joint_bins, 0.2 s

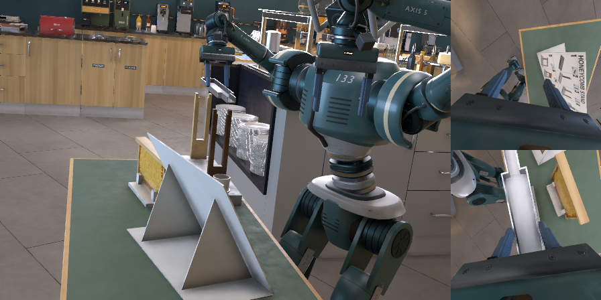R joints 96 131 -63 118 -54 114 -70, 138 -470 348, 14 36 -92, 94 -34 1, 51. L joints -22 128 50 108 130 -98 -86, 359 273 426, -1 0 -100, 76 -65 -1, 76. Torso joints 425. Base. Camera 1153 999 598, -57 -78 -26, -82 57 9

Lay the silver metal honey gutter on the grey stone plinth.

113 138 119 121 123 115 103 96 128 127 128 129 127 129 128 176 129 128 128 128
